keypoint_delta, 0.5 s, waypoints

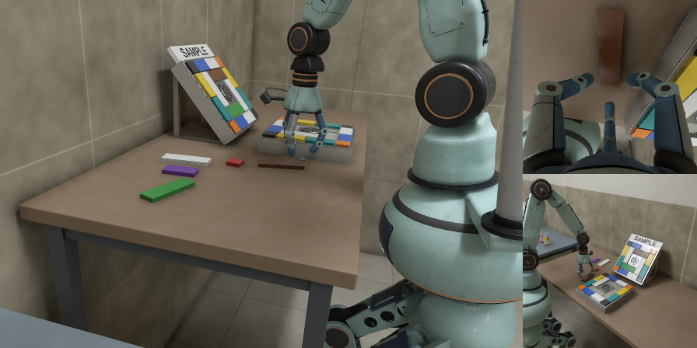R 110 273 925, 1 100 0, 49 0 87, 54, tips 0 -35 147, 30 18 147, -31 17 147. Base. Camera 328, 2 36 93, 100 -6 0

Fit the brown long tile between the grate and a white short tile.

R501541500496499496503499503t500500500i499499500m500501500 B500500500
